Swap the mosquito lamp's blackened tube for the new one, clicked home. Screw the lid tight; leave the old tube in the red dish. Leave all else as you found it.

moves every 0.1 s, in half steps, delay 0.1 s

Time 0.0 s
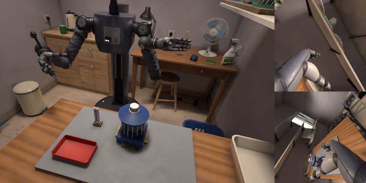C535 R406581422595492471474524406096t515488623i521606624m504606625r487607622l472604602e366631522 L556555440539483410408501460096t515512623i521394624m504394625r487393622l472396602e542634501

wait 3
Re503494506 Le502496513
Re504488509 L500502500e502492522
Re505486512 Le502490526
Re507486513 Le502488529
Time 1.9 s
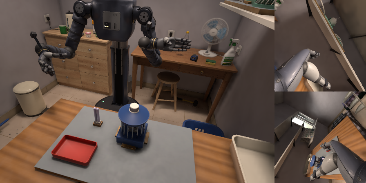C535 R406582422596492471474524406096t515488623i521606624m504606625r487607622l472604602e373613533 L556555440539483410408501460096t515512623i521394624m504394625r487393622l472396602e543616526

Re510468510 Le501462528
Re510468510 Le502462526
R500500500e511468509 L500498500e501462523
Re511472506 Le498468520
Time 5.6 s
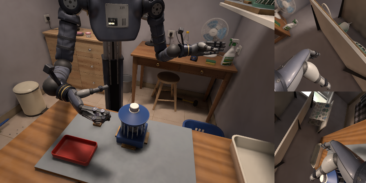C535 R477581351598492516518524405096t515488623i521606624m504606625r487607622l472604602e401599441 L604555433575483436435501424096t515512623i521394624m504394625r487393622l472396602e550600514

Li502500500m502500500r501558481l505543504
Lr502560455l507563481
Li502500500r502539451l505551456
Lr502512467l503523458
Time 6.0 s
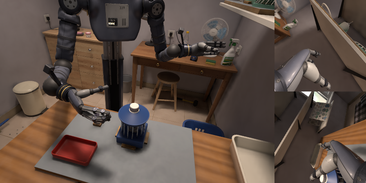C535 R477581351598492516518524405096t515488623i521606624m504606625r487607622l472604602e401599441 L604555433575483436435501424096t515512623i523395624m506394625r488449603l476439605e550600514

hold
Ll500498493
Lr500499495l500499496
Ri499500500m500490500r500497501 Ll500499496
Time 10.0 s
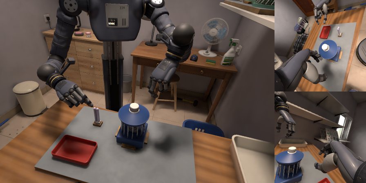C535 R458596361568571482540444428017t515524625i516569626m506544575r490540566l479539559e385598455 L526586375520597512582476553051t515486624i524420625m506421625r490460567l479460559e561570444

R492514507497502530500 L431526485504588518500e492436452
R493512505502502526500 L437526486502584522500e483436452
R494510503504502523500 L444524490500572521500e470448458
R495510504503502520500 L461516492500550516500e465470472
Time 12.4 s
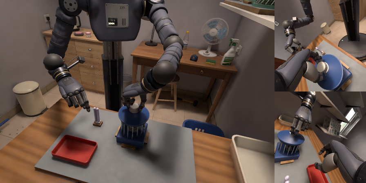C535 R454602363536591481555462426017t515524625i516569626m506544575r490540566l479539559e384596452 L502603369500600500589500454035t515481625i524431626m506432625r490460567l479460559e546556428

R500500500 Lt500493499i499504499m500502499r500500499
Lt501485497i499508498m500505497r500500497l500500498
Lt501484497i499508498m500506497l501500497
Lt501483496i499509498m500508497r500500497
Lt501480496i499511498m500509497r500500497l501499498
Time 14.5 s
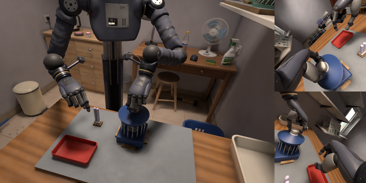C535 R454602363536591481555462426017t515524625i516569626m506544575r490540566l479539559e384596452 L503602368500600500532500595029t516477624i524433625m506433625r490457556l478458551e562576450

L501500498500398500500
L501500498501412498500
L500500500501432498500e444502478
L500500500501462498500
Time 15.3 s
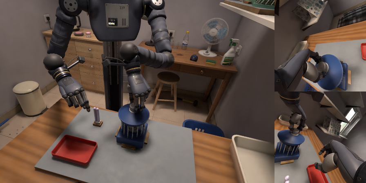C535 R454602363536591481555462426017t515524625i516569626m506544575r490540566l479539559e384597452 L503602368500600500454500589029t515478624i524433625m506433625r490457556l478458551e544582446

L500500500500494500500t500501500i500499500m500499500
L500500500500500500500t500502500i500498500m500498500
L500500500501524498500t500503500i500497500m500497500
L500500500501552498500t501503500i500496500m500496500
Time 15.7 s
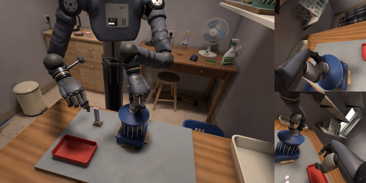C535 R454602363536591481555462426017t515524625i516569626m506544575r490540566l479539559e384597452 L503602368500600500454500589034t514480624i524431625m506431625r490457556l478458551e543582446

L500500500500580500500t501507500i500492500m500491500r500502504l501502502
L500500500499600502500t500504500i500493500r500501503l501503503
L499500502499608502500t500502500m500495500r500502507l500502505
L499498502500610500500t500499500r500501504l500501504
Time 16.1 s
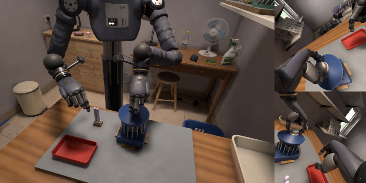C535 R454602363536591481555462426017t515524625i516569626m506544575r490540566l479539559e384597452 L502602368501600500517500599048t515486625i524423625m506423625r490459559l479461553e555580449

L499498502502608501500
L499498502501604503500t500499500r500500502l501500502
L499498502501604503500r500500502
L499500502501606503500r500500502l500500502
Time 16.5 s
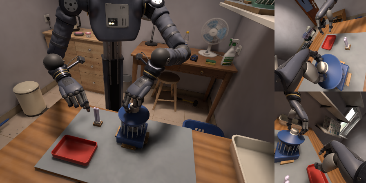C535 R454602363536591481555462426017t515524625i516569626m506544575r490540566l479539559e384597452 L502602369501600500577499564047t515485624i524423625m506422625r490460563l479461557e564571447

L499500502501606503500r500500502
L499498502500606500500r500500502l500500502
L497498501500594500500
L497498501500576500500
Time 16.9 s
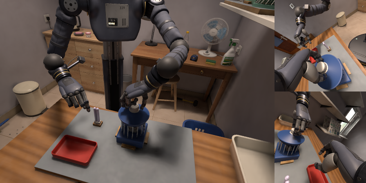C535 R454602363536591481555462426017t515524625i516569626m506544575r490540566l479539559e384597452 L502602369500600500599500490047t515485624i524423625m506422625r490460565l478461559e556561435

L501498503500546500500
L502498501500518500500
hold
hold
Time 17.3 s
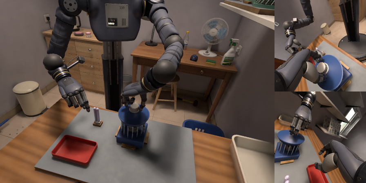C535 R454602363536591481555462426017t515524625i516569626m506544575r490540566l479539559e384597452 L502602369500600501588500453047t515485624i524423625m506422625r490460566l479461560e547555428

hold
hold
Lt500495500i500505500m500505500
hold
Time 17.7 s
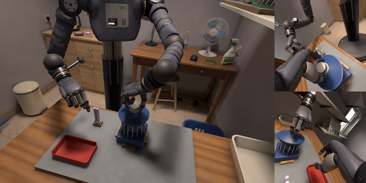C535 R454602363536591481555462426017t515524625i516569626m506544575r490540566l479539559e384597452 L502602369500600501589500454047t515484624i524423625m506422625r490460566l479461560e547555428

Lt500495500i500505500m500505500
Lt500495500i500505500m500505500
Lt500501500i500505500m500505500
L499500502t500501500i500505500m500505500
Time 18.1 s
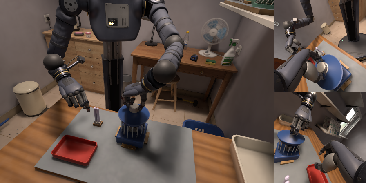C535 R454602363536591481555462426017t515524625i516569626m506544575r490540566l479539559e384597452 L502602369500600500589500454035t515480625i524430626m506429625r490460566l479461560e547555428

Li500506500m500505500
Li500506500m500505500
Lt500498500i500501500m500501500
Lt501490498i499503498m500503498r500500499l500500499
Lt501481496i498507498m500507497r500500497l501500497
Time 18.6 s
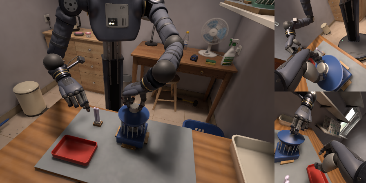C535 R454602363536591481555462426017t515524625i516569626m506544575r490540566l479539559e384597452 L502602369500600500589500454033t515482625i524435626m506433626r490460566l479461560e547555428

Lt502474493i498511496m500511495
L500500500500490500500t502477494r500500497
L500500500498466499500t502477494i498512496m499512495r500500497l501500497
L501500498498440499500i498512497m499512496
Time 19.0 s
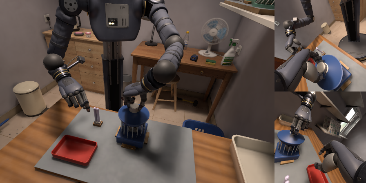C535 R454602363536591481555462426017t515524625i516569626m506544575r490540566l479539559e384597452 L502602369500600501590500457030t515479624i524435625m506433625r490460563l479461557e548556428

L501500498500414500500r500500497
L502500496499398502500r500500497l500500498
L502500496499396502500
L502500496500396500500
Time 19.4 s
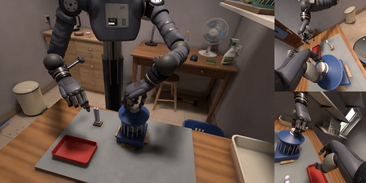C535 R454602363536591481555462426017t515524625i516569626m506544575r490540566l479539559e384597452 L502602369500600500599500515030t515478624i524434625m506433625r491460560l480461554e560565439

L504500497500396500500r499499498l500499498
R500500500 L504500497500396500500e498538533
L504500497500394500500
L503500499500392500500
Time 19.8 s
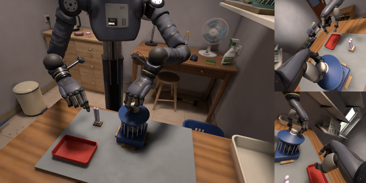C535 R454602363536591481555462426017t515524625i516569626m506544575r490540566l479539559e384596452 L502602369500600500559500580030t515478624i524434626m506433625r490459557l479460552e564573448

L504500500501392498500t501477494r500498499l500499499
L504500500501396498500
L504500500499412497500
L504500502499434497500
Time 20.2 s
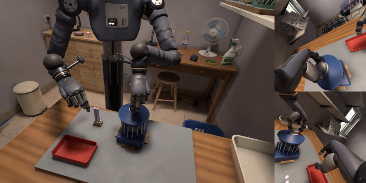C535 R454602363536591481555462426017t515524625i516569626m506544575r490540566l479539559e384596452 L502602368499600500483500599030t515478624i524434626m506433625r490458556l478459551e552580448

L504500502500464500500
hold
hold
L504500502501500498500
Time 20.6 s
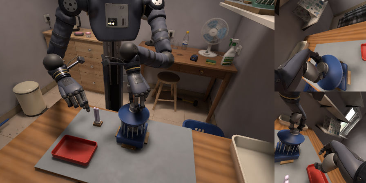C535 R454602363536591481555462426017t515524625i516569626m506544575r490540566l479539559e384596452 L502602368499600499453500589030t515478624i524434626m506433625r490457556l478459551e544582446

hold
hold
L502500501500500500500
hold
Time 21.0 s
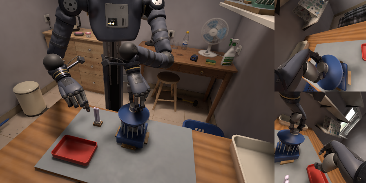C535 R454602363536591481555462426017t515524625i516569626m506544575r490540566l479539559e384596452 L502602368500600499453501588030t515478624i524434626m506433625r490457556l478459551e544581446

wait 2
Lt500482496i499510497m500510496l500499500
L504500502503500499500t500493499i499504499m500504499
L504500502503498499500t500501500i500499500m500499500l500501500
L502500501500502500500t500502500i500498500m500498500l500501500
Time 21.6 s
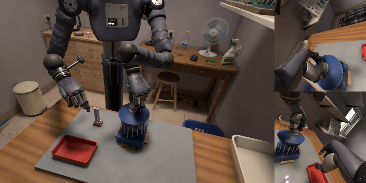C535 R454602363536591481555462426017t515524625i516569626m506544575r490540566l479539559e384596452 L503602368500600499452501588030t515479624i524434626m506433625r490457556l478459551e543581446

L502500501500526500500t500503500i500497500m500497500
L500500500502554501500t499504500i500496500m500496500
L500500500502580501500t499507500i499488500m500490500r500501504l501501503
L498500499500600500500t499503500i499491500m500492500
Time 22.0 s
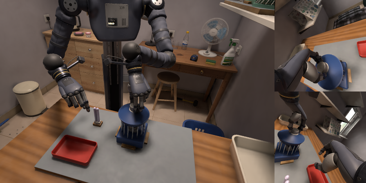C535 R454602363536591481555462426017t515524625i516569626m506544575r490540566l479539559e384596452 L503602368500600501469500595037t516482624i524431626m506430626r490457556l478459551e548581447

L497498501499610502500r500503504l501501506
L497498501499610502500t500498500r500501505
L498498499499608502500i500501500r500501505
L498498499501606503500t500499500r500500504l500500502
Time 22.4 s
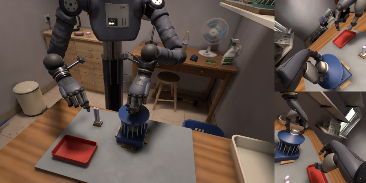C535 R454602363536591481555462426017t515524625i516569626m506544575r490540566l479539559e384596452 L502602369501600501536499593049t515485624i523422626m506422626r490460561l479461555e562575449

L497498501501606503500l500500502
L497498501499606502500r500500502
L497498501499606502500r500500501
L499498502501606503500
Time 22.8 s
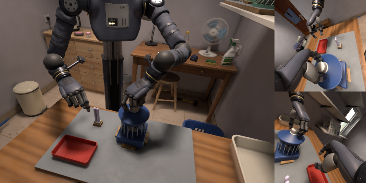C535 R454602363536591481555462426017t515524625i516569626m506544575r490540566l479539559e384596452 L502602369501600500596499529047t515484624i523422626m506422626r490460565l478461559e562566441

L499498502501594503500
L499498502500576500500
L500498500498546499500
hold
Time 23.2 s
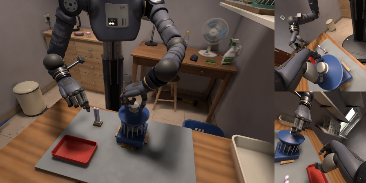C535 R454602363536591481555462426017t515524625i516569626m506544575r490540566l479539559e384596452 L502602369500600500592500461047t515484624i523423626m506422626r490460566l478461559e549556429

L502500501500502500500
hold
Lt500498500i500503500m500503500
Lt500495500i500506500m500506500
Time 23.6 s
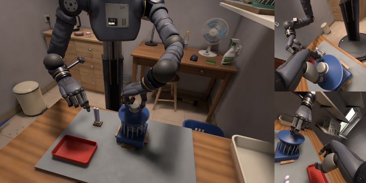C535 R454602363536591481555462426017t515524625i516569626m506544575r490540566l479539559e384596452 L502602369500600500589500454047t515484624i523423626m506422626r490460566l478461559e547555428

Li500506500
Lt500495500i500506500m500506500
Lt500501500i500506500m500506500
Li500506500m500506500
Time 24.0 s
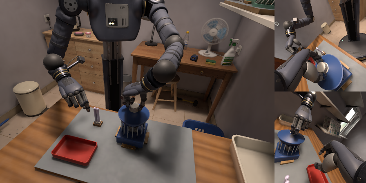C535 R454602363536591481555462426017t515524625i516569626m506544575r490540566l479539559e384596452 L502602369500600500589500454037t515481624i523429626m506428626r490460566l478461559e547555428

Li500507500m500506500
Lt500498500i500503499m500502499
Lt501488498i499506498m500505498r500500499l501500499
Lt502479496i499509497m500508497r500500497l501500497
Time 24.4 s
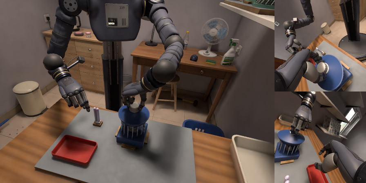C535 R454602363536591481555462426017t515524625i516569626m506544575r490540566l479539559e384596452 L502602369500600500589500454034t515482625i524434626m506434626r490460566l478461559e547555428

L503500499500498500500t502476494i498512496m500510496
L500500500500480500500r500500497
L500500500500454500500t502477494i498514496m500512495r500500497l500500498
L501500498500426500500l500499498
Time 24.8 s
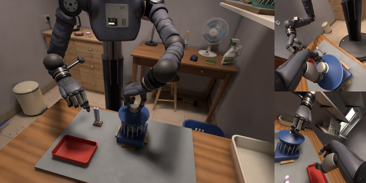C535 R454602363536591481555462426017t515524625i516569626m506544575r490540566l479539559e384596452 L502602369500600500592500460030t515479624i524434625m506434625r490460563l479461556e549556429

L501500498500404500500r500500497l501499498
L503498499500396500500r500500497l500499498
L503500499500396500500
L503500499500396500500r500499497l500500498
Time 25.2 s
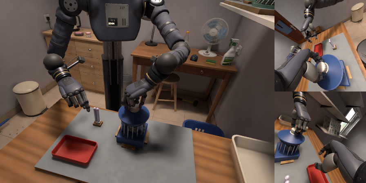C535 R454602363536591481555462426017t515524625i516569626m506544575r490540566l479539559e384596452 L502602369501600500597499525030t514479624i524434626m506434625r490460560l479460554e561566440

L504498500500396500500
L504500500500396500500
L504500500498394499500r499499499l500499499
L504500500499392497500
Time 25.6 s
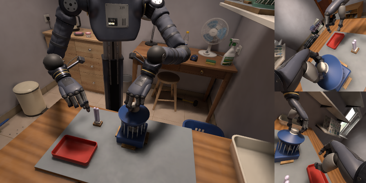C535 R454602363536591481555462426017t515524625i516569626m506544575r490540566l479539559e384596452 L502602368500600501551500586030t515479624i524434626m506434625r490459557l479460552e564573448

L504500502501392498500
L504498502501402498500m499512496r500498499
L504498502501418498500
L502498501501448498500e457500483
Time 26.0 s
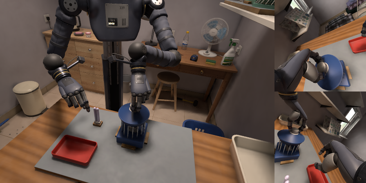C535 R454602363536591481555462426017t515524625i516569626m506544575r490540566l479539559e384596452 L503601368499600500484500599030t515479624i524434626m506434625r490459556l478459551e551579447

L501498503501478498500
hold
hold
Lt502478495i498513496m500511496
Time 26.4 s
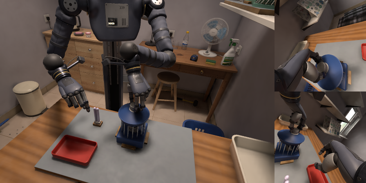C535 R454602363536591481555462426017t515524625i516569626m506544575r490540566l479539559e384596452 L503601368500600500453500588030t515479624i524434626m506434625r490457556l478459551e546580445

L501500503500498500500t501489498i499506498m500505498
Lt500501500i500499500m499500500
L501500503500496500500t500502500i500498500m500498500
L501500503501500498500t500503500i500498500m500497500
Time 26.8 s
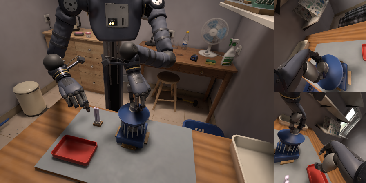C535 R454602363536591481555462426017t515524625i516569626m506544575r490540566l479539559e384596452 L503601368500600500452500588031t516480624i525433626m506433626r490457556l478459551e545580445

L500500500503524499500t500503500i500497500m500496500
L500500500502554501500t500507500i499489500m500490500r500502502l500501501
L500500500499580502500t500503500r500501504l500501503
L500498500499600502500i499494500r500503505l500501503
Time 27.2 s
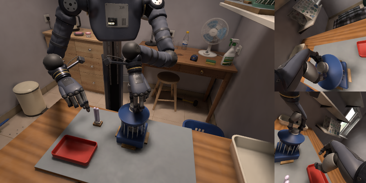C535 R454602363536591481555462426017t515524625i516569626m506544575r490540566l479539559e384596452 L503601368500600501469499595041t515484624i525428626m505428626r490457556l478459551e550579446

L499498502500608500500t500499500r500501506l501502506e575466509
L497498501500610500500m501500500l501501504
L498498499499608502500r500500504l500500503
L498498499501606503500t500499500l500500502
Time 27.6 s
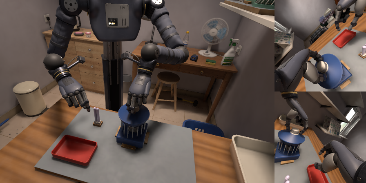C535 R454602363536591481555462426017t515524625i516569626m506544575r490540566l479539559e384597452 L503602369502600501546499589048t515485624i524422626m506422626r490460563l479461557e564573448

L499498502501604503500r500500502
L497498501501604503500
L499500502499606502500r500500501
L499498502499608502500
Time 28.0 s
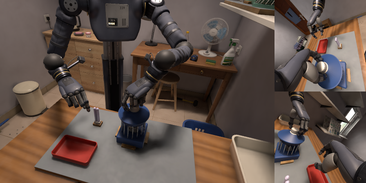C535 R454602363536591481555462426017t515524625i516569626m506544575r490540566l479539559e384597452 L502602369501600501595499530048t515484624i524422626m507422626r490460565l478461559e564564441

L499498502500594500500
L497498501500576500500
L500498500500546500500l500500501
hold
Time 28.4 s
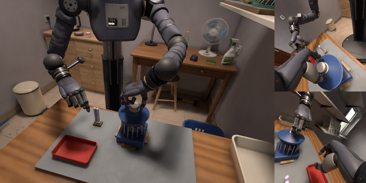C535 R454602363536591481555462426017t515524625i516569626m506544575r490540566l479539559e384597452 L502601369500600500592500461048t515484624i524422626m507422626r490460566l478461559e550555429

L504502502500502500500
L502500501
Lt500498500i500504500m500503500
Lt500495500i500506500m500506500
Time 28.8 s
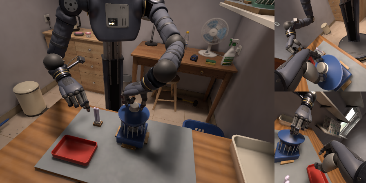C535 R454602363536591481555462426017t515524625i516569626m506544575r490540566l479539559e384597452 L502601369500600500589500454048t515484624i524422626m507422626r490460566l478461560e548554428

Li500507500
Lt499496500i500507500m500506500
Lt499501500i500507500m500506500
Li500507500m500506500
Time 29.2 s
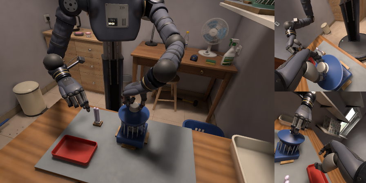C535 R454602363536591481555462426017t515524625i516569626m506544575r490540566l479539559e384597452 L502601369500600500589500454037t515481624i524429626m507428626r490460566l478461560e548554428

Lt500501500i500507500m500506500
Lt500493499i500505498m500503498l501500499
Lt501485497i499507497m499506497r500500497l501500497
Lt502477495i498510496m499509496
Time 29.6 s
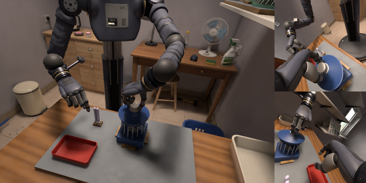C535 R454602363536591481555462426017t515524625i516569626m506544575r490540566l479539559e384597452 L502601369500600500589500454033t515482624i524435626m507433626r490460566l478461560e548554428

L503500499500498500500t502476494i498512496m499510496r500500497
L500500500500480500500i498513496m500511496r500500497l501500497
L500500500500454500500i498514496m500512496r500500497
L501500498500426500500m500511496r500500497
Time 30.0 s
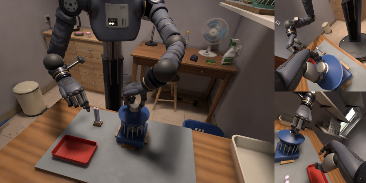C535 R454602363536591481555462426017t515524625i516569626m506544575r490540566l479539559e384597452 L502601369500600500592500460030t515479624i524434625m506433625r490460562l479461556e549555429

L502500496500406500500i498513496r500500497l500500498
L502500496500398500500
L504500497500398500500
L503500499500398500500r500499498l500499498e530538549
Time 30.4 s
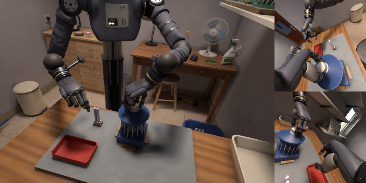C535 R454602363536591481555462426017t515524625i516569626m506544575r490540566l479539559e384597452 L502601369500600501597499524030t515479624i524435625m506433625r490460559l479461553e562564440

L503500499498398499500e503546540
L505500498498396499500
L505500498500394500500r499499499l500499499
L504500500500394500500
